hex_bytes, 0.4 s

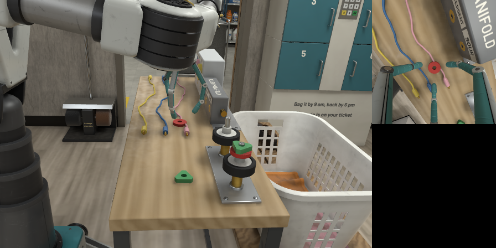R -4 333 851, 0 100 0, 63 0 -78, 72, tips 0 -42 199, 37 22 199, -37 21 199. Camera 379, 2 41 91, 100 -4 0

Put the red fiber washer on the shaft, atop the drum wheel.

80380F913800800800A458008438007CA7DA8008387D87FF
